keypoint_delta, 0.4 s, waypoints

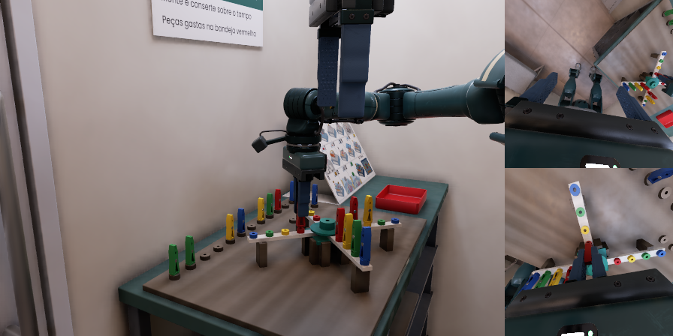R 96 264 760, -1 100 0, -24 0 97, 11. L 83 24 397, 0 100 0, 1 0 100, 110. Base. Camera 387, 0 23 97, 100 1 0

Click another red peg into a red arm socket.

R500517500498501511503501489 L499501501500499499500499499 B500500500
